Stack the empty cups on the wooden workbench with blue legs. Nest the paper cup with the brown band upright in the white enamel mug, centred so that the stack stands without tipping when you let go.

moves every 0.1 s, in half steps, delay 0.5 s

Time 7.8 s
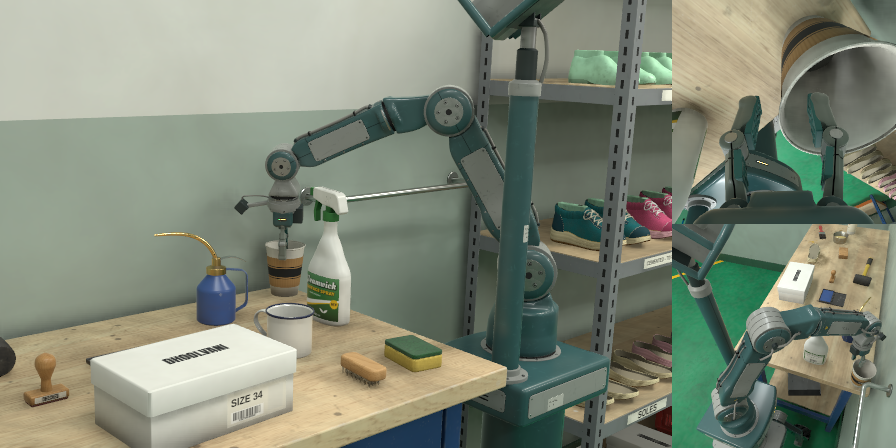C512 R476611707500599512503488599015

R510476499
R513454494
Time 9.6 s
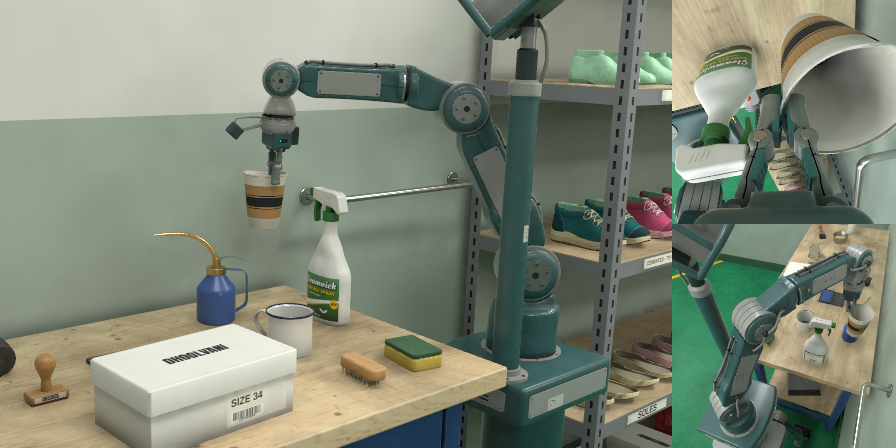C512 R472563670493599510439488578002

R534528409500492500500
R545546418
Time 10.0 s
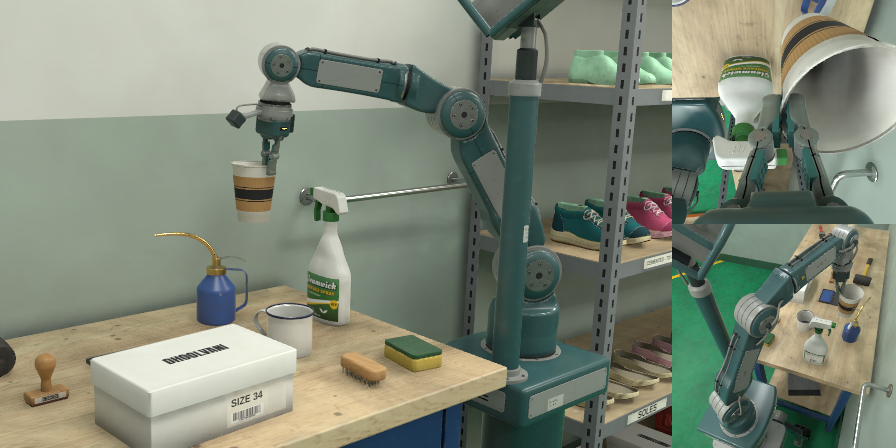C512 R472559652491599508423488563002

R558570455
R551562467
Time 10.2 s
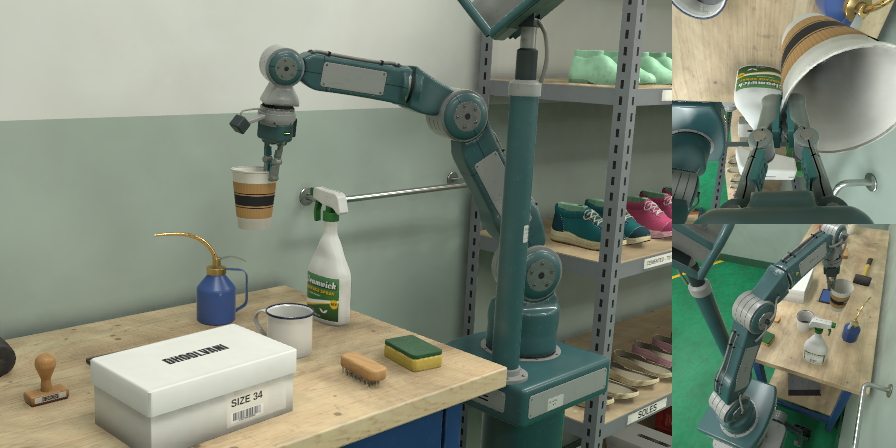C512 R476564640491599508421488560002

R537544480
R522526490
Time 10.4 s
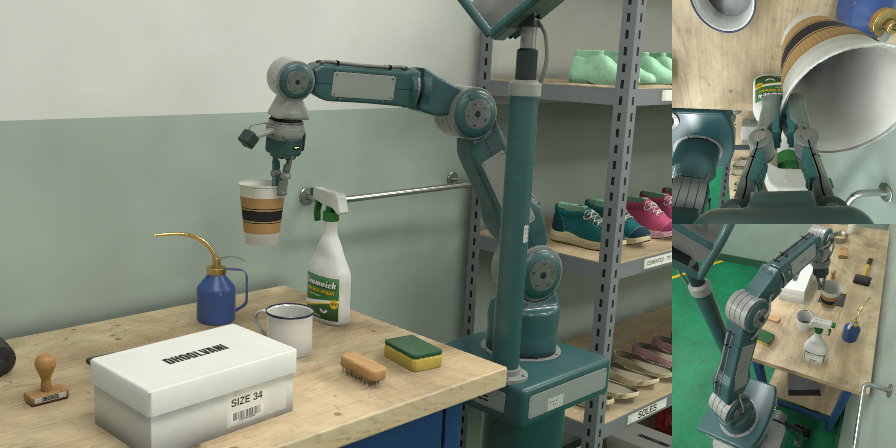C512 R482571632491599508421488560002

R511508497
R504500500
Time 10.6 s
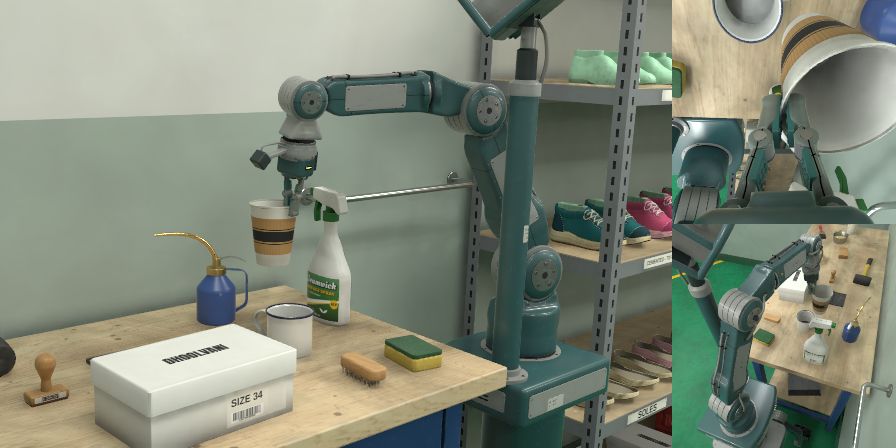C512 R487577629491599508421488560002

hold
hold
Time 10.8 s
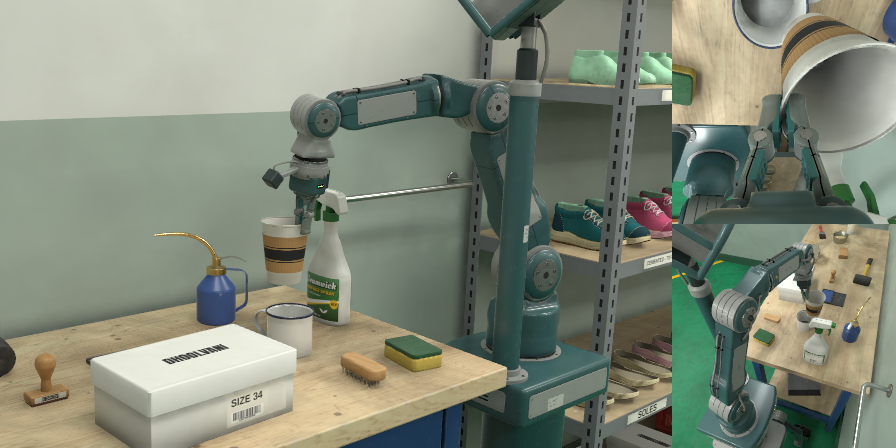C512 R491583626491599508421488560002

R502496501
hold
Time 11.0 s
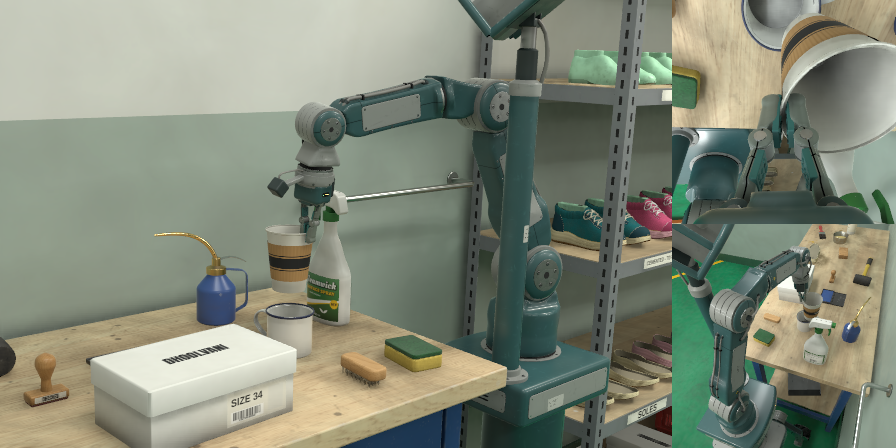C512 R492584626491599508421488560002

R504500489
R505506475
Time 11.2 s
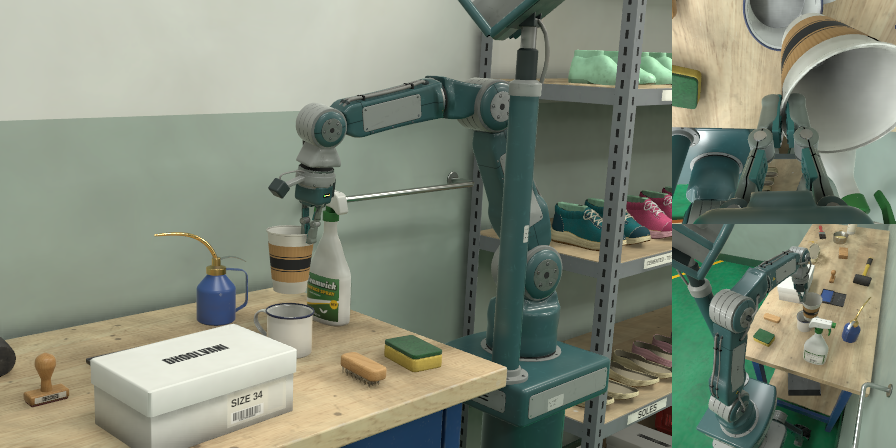C512 R492584626491599508421488560002

R505522464501500503500
R505540459
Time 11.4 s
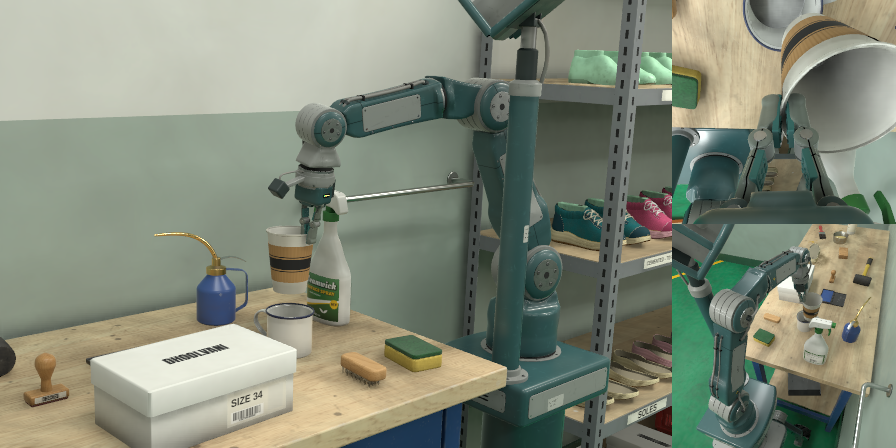C512 R492584626491599508421488560002

R505556471
R504564489
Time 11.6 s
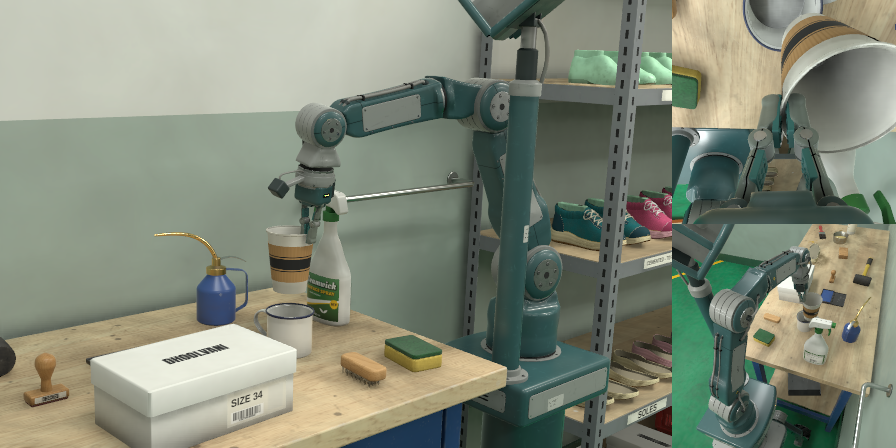C512 R492585625491599508421488560002

R503560499
R502552501
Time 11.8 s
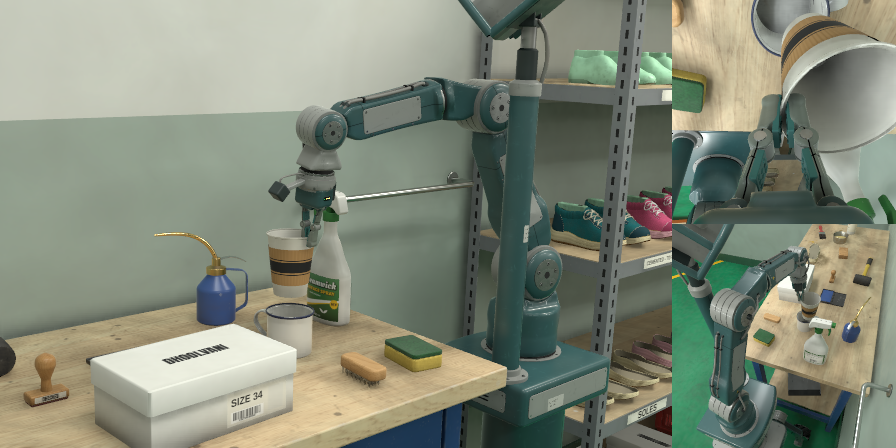C512 R492588619490599508421487560002

R502536501
R502522501
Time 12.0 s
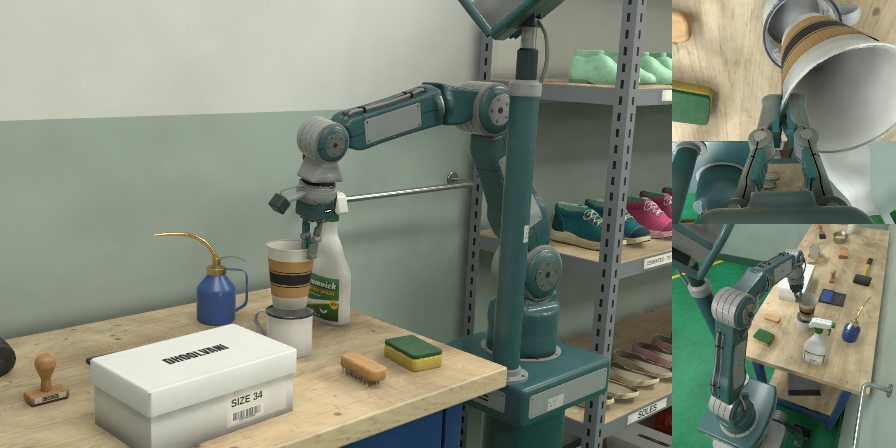C512 R492595617490599508421487560002

R502510501
R503506502
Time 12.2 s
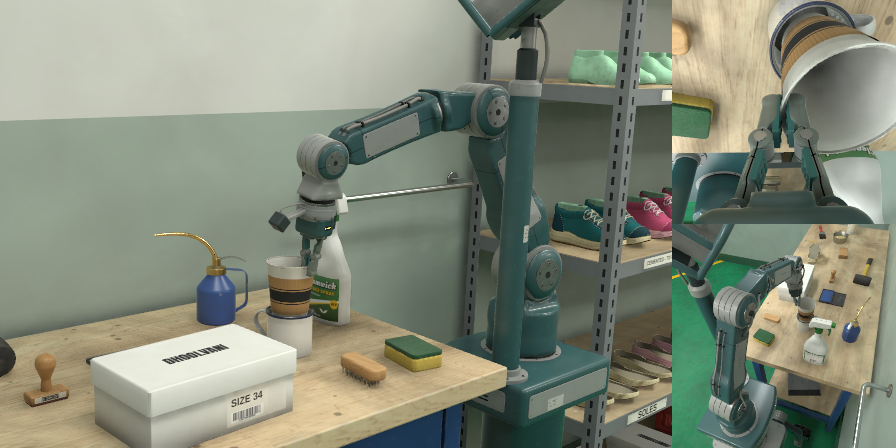C512 R493600617490599508421487560002

hold
hold
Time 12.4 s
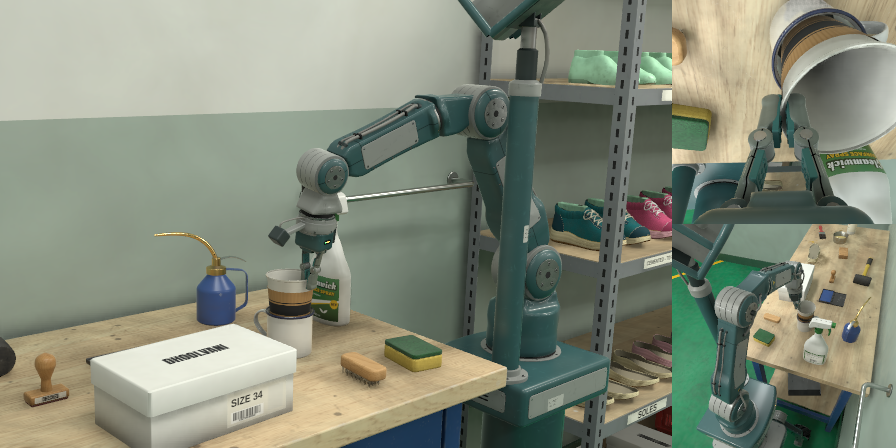C512 R492605617490599508421487560002

R502498501
hold
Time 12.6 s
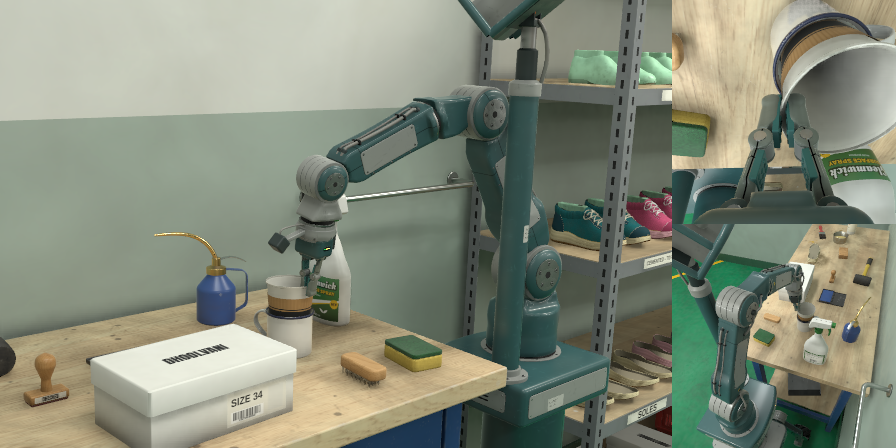C512 R492606617490599508421487560002

R502498501500500500536
hold
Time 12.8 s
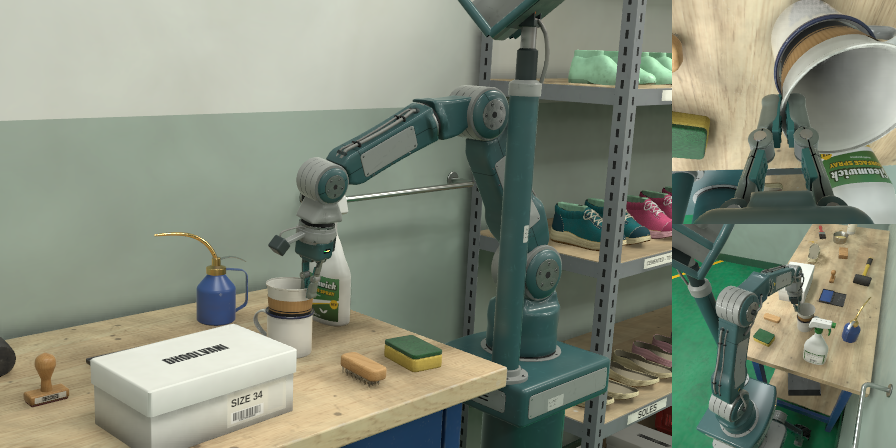C512 R493607617490599508421487560002

hold
hold
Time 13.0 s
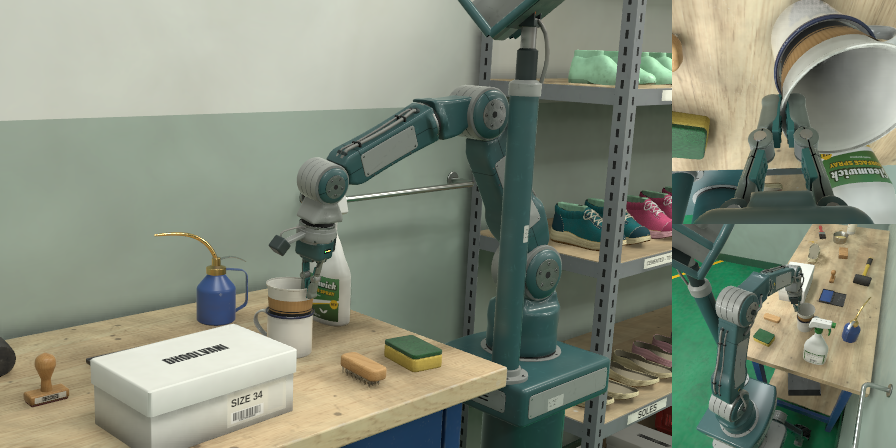C512 R493607617490599508421487560002

hold
hold
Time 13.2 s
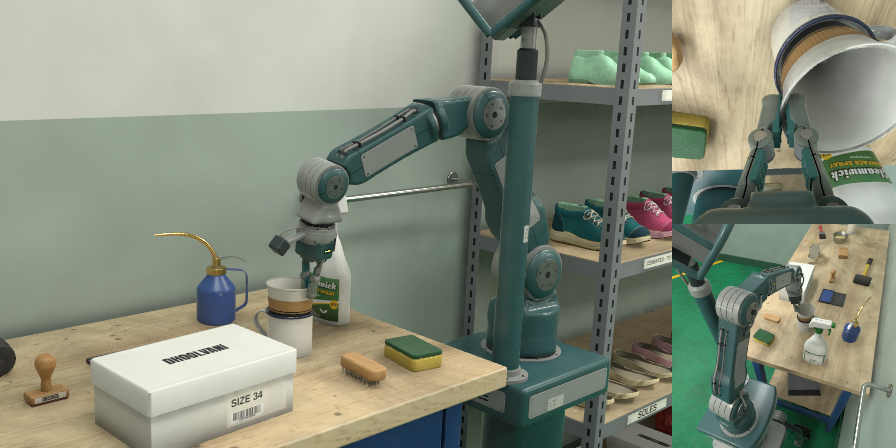C512 R493607617490599508421487560011

R502496501
R503482499
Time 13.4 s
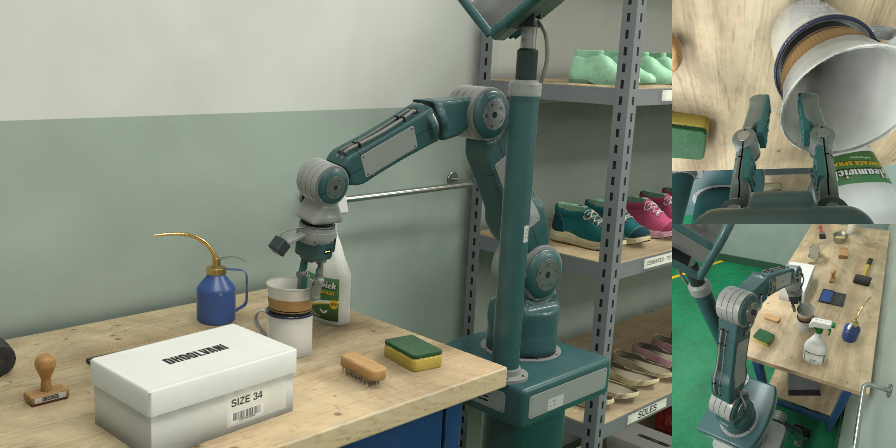C512 R493607617490599508421487560042

R505462499
R512438500
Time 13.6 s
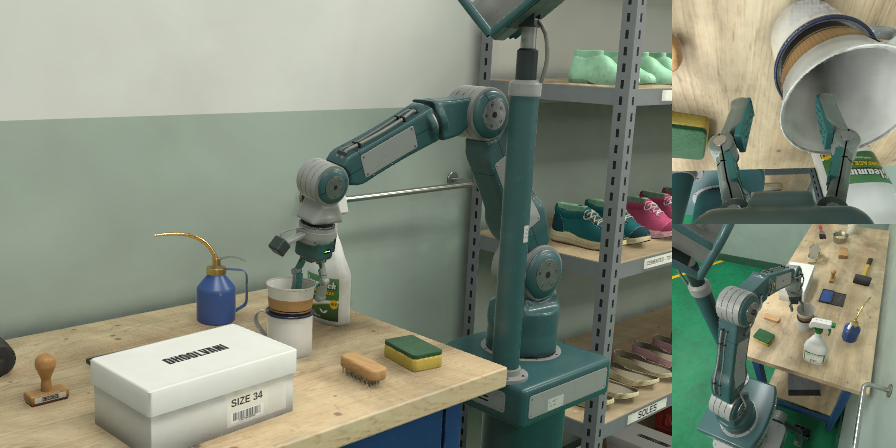C512 R493607617490599508421487560042

R517422503
R528420516
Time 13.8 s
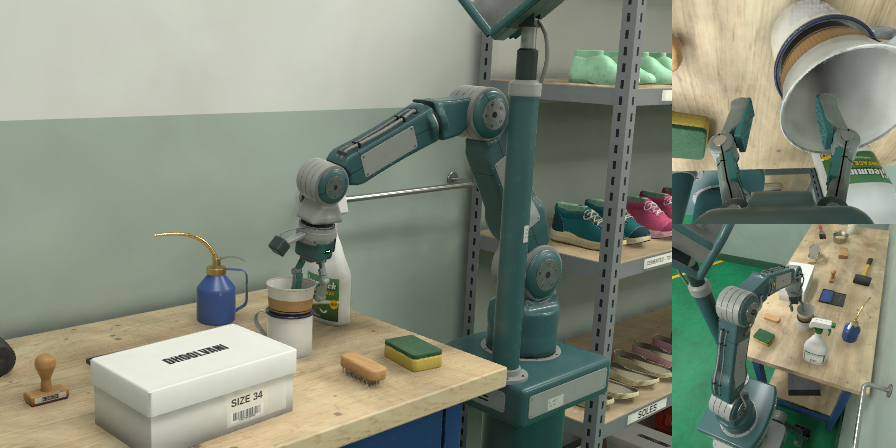C512 R493607617490599508421487560042

R538430534
R537446535
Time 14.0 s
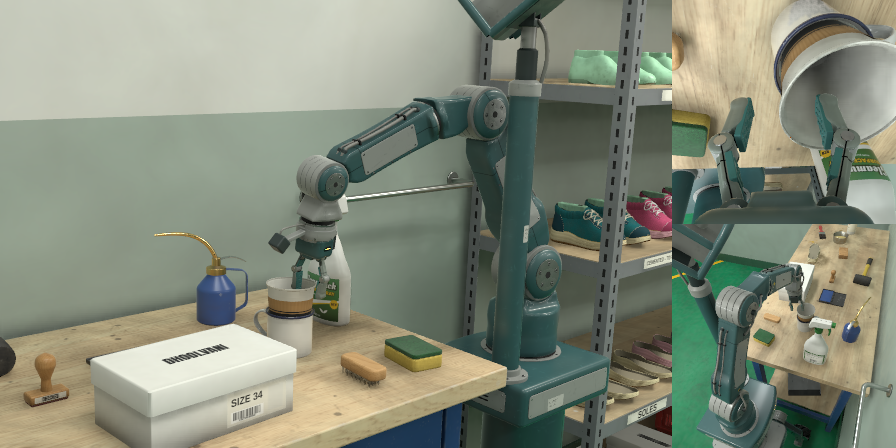C512 R493604616490599508421487560042

R528464528
R516482516
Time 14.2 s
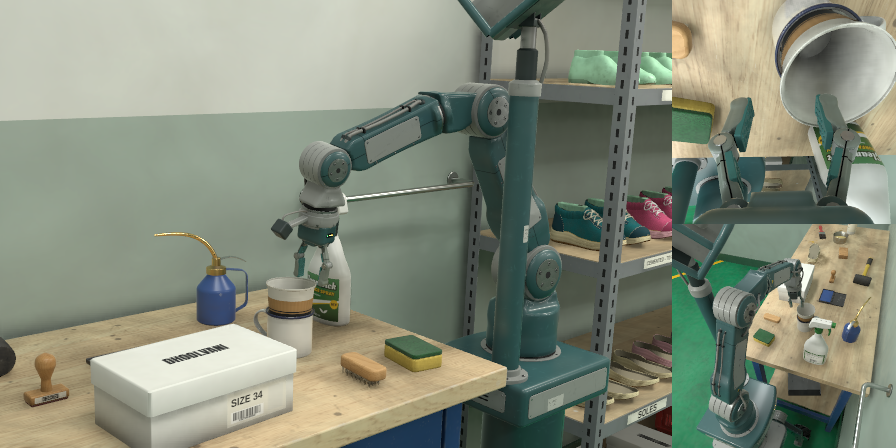C512 R494595617489599508421487560042

hold
hold
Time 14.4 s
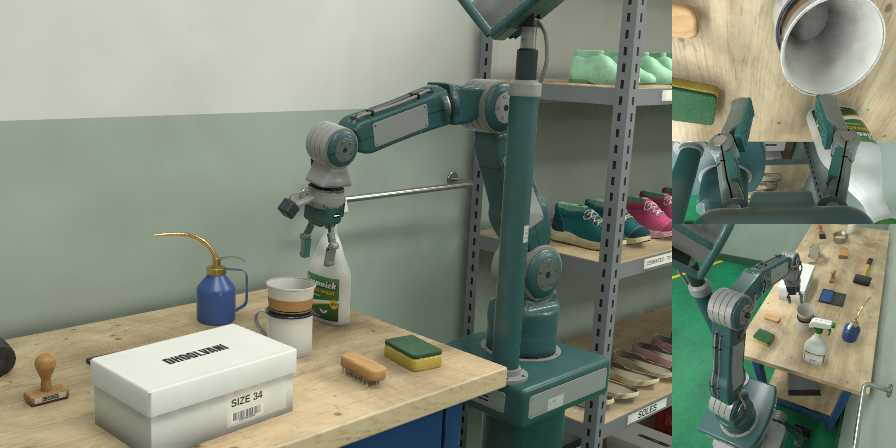C512 R498588620489599508421487560042

hold
hold
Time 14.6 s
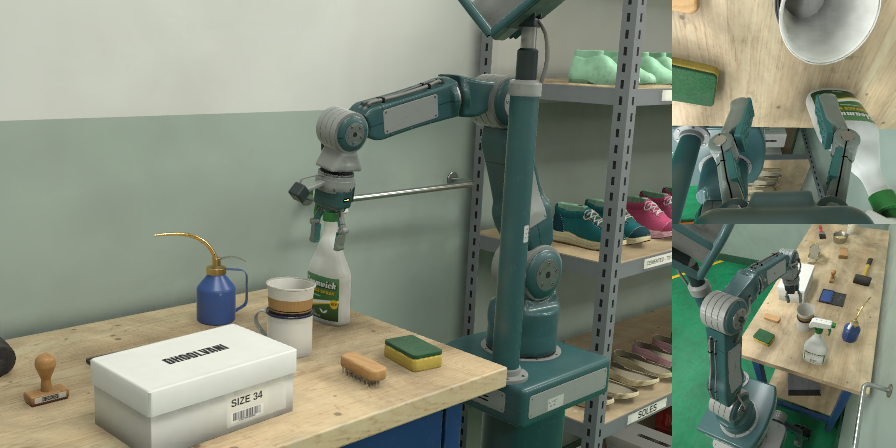C512 R502584623489599508421487560042

hold
hold
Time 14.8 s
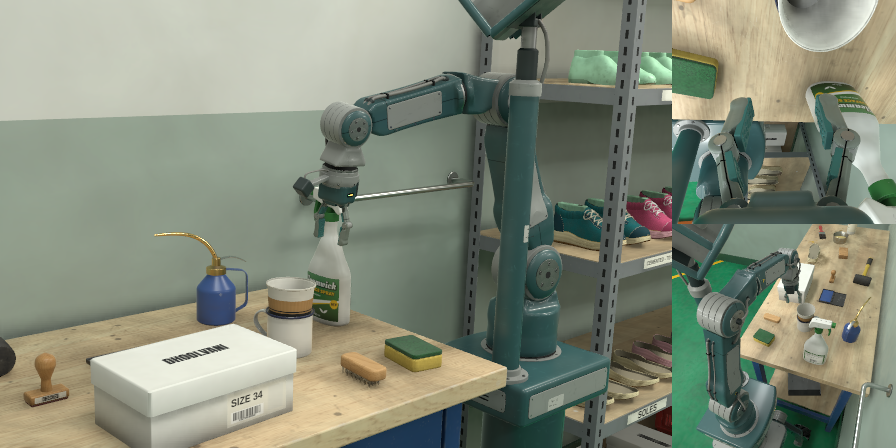C512 R502583624490599508421487560042

hold
hold
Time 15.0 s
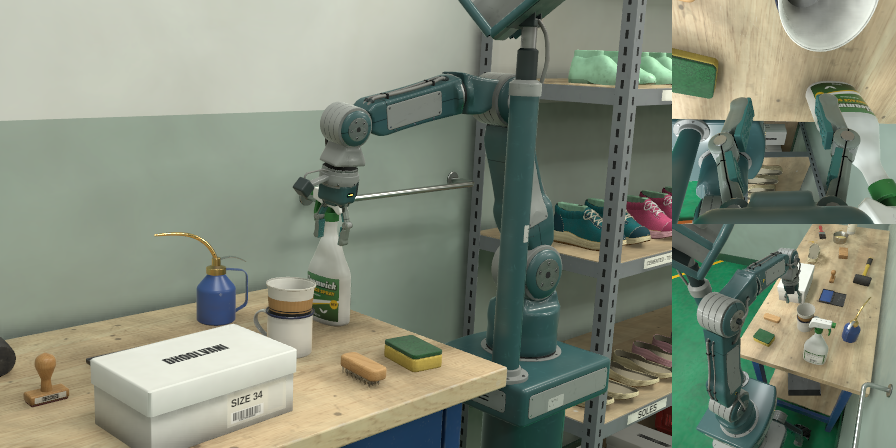C512 R502583624490599508421487560042

hold
hold
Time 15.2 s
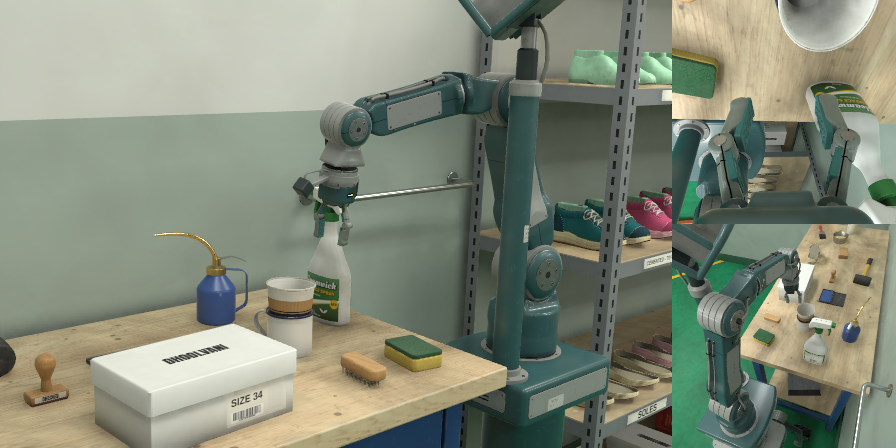C512 R502583624490599508421487560042

hold
hold
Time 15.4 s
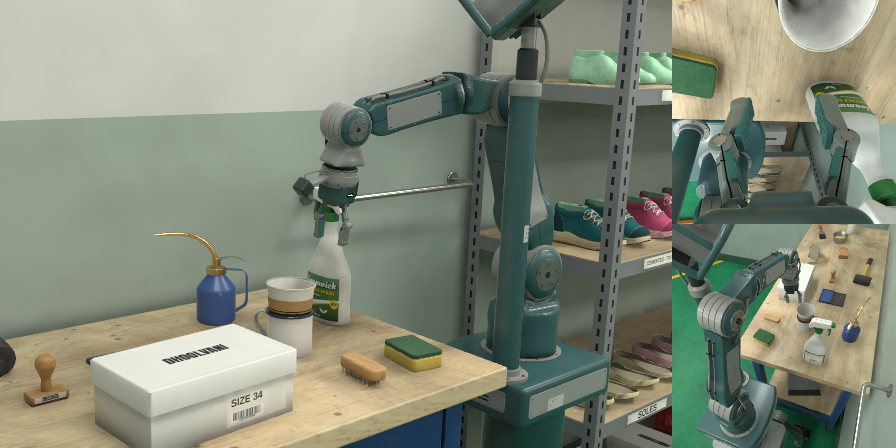C512 R502583624490599508421487560042

hold
hold
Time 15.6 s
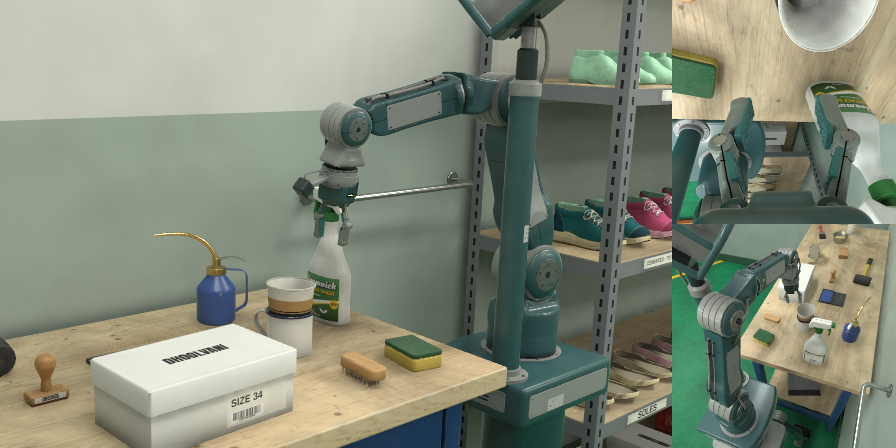C512 R502583624490599508421487560042

hold
hold
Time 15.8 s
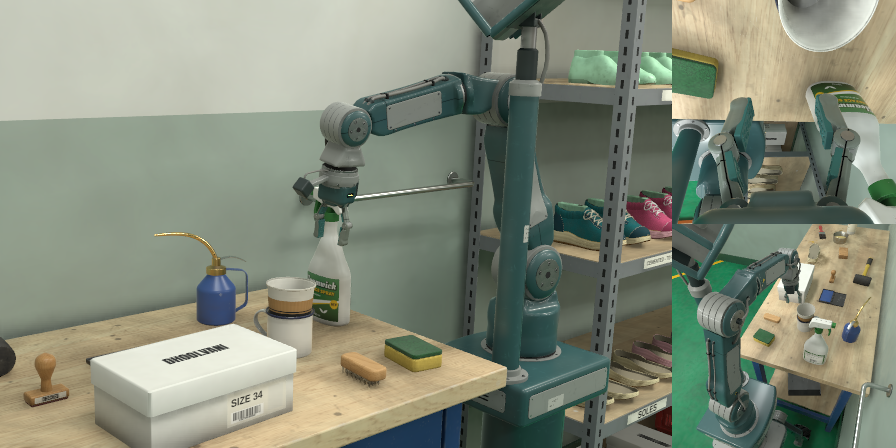C512 R502583624490599508421487560042

hold
hold
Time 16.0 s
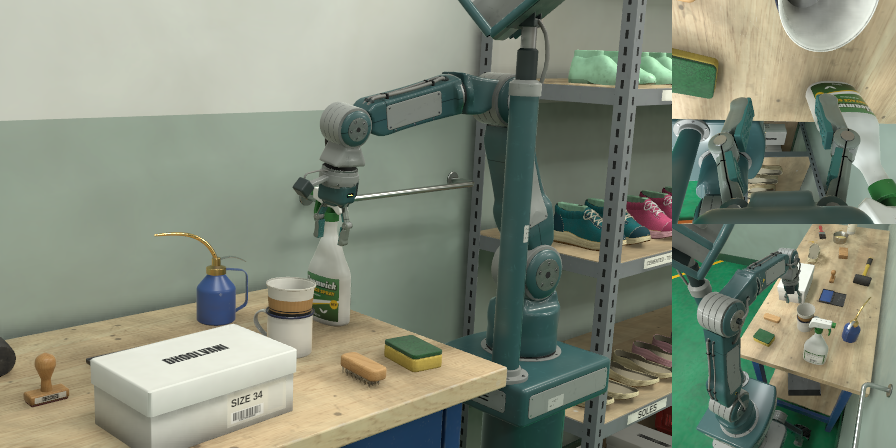C512 R502583624490599508421487560042

hold
hold
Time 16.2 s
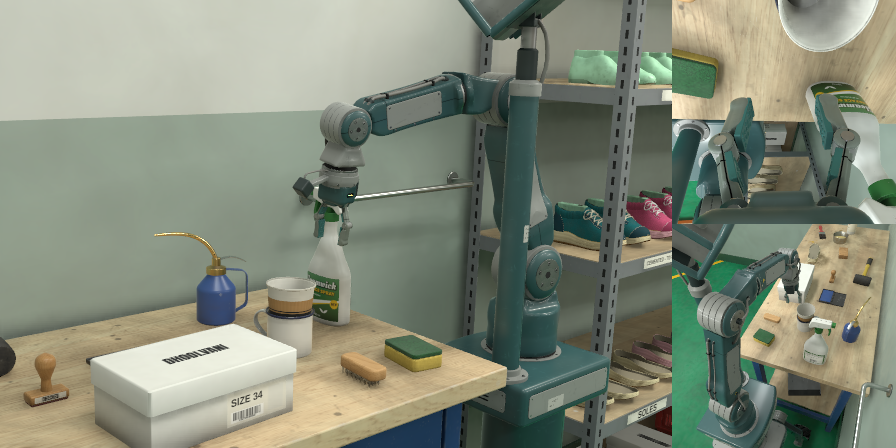C512 R502583624490599508421487560042

done
